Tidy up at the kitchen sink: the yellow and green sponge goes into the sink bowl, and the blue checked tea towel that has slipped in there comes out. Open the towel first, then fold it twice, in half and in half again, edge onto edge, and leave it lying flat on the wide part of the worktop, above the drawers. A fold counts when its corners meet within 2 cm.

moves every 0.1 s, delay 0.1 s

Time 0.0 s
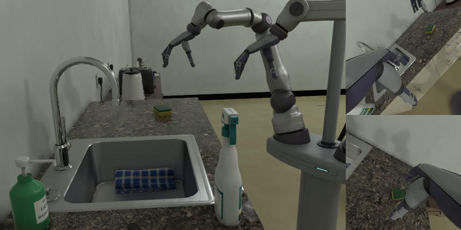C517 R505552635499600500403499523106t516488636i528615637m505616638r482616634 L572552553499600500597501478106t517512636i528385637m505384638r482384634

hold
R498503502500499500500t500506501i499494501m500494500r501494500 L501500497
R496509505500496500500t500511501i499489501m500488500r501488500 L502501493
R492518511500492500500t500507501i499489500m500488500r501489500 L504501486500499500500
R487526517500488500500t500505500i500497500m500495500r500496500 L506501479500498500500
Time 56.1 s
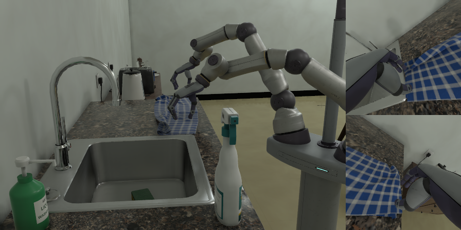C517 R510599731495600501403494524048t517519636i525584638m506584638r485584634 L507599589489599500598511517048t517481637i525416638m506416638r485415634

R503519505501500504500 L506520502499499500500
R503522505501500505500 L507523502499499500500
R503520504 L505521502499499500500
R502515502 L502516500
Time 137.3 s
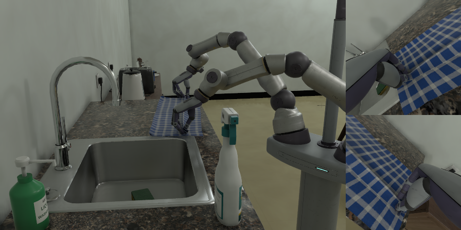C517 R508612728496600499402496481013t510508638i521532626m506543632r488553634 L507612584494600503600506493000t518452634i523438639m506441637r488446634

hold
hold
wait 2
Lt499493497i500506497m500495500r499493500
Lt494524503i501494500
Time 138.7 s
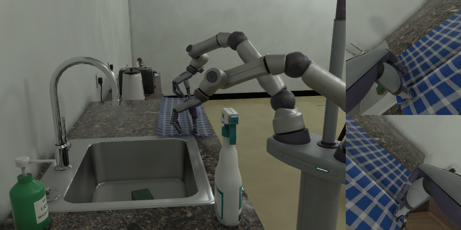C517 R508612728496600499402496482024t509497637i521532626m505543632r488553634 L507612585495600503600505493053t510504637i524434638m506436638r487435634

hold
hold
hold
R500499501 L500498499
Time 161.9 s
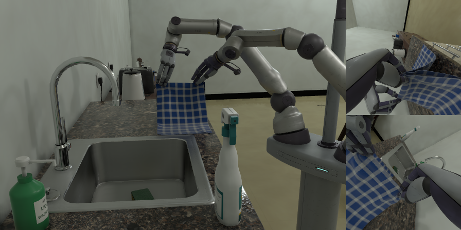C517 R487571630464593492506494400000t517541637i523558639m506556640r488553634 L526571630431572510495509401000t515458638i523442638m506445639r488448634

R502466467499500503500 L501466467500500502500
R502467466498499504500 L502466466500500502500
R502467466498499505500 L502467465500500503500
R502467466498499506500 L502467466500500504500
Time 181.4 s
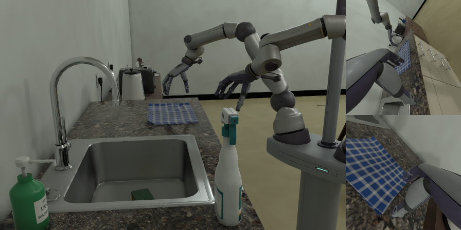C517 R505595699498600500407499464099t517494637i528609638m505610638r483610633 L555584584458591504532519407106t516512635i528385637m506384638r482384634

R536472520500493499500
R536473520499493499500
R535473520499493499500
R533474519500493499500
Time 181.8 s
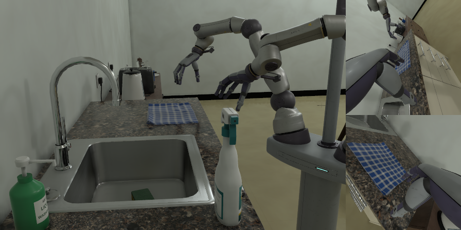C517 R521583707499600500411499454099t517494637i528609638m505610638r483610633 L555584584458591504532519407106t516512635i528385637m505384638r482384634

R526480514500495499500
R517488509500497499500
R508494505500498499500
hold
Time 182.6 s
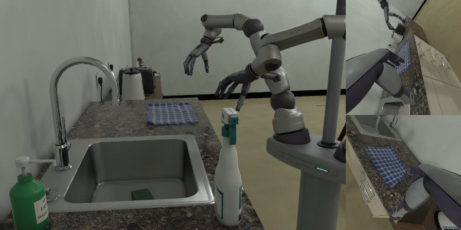C517 R533574714500600500415500447099t517494637i528609638m506610638r483610633 L555584584458591503532519407106t516512635i528385637m506384638r482384634

hold
hold
hold
hold
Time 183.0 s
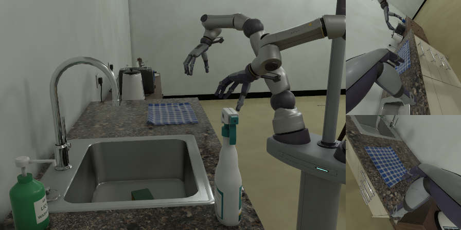C517 R533574714500600500415500447099t517494637i528609638m506610638r483610633 L555584584458591503532519407106t516512635i528385637m506384638r482384634

done
